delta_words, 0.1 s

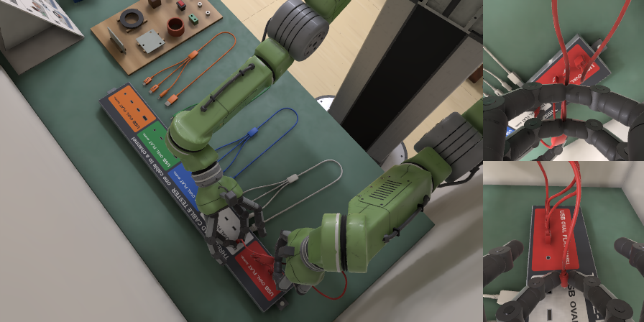R 54 910 169, 44 55 -72, -81 -10 -57, 87, tips 18 -46 147, 18 57 147, -18 10 147, -18 -9 147. L 138 839 114, -17 98 2, -11 0 -99, 0, tips 18 7 132, 18 -4 132, -18 -5 132, -18 6 132. Base. Camera 980, 6 93 36, 100 -6 0

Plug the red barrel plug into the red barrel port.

R right 22 up 7 near 12 tipright 1 open 1t500499500i500500500m500484493r500515493 L right 20 down 6 near 2 tipaway 0t500472472i500537457m500539457r500462457 B500500500
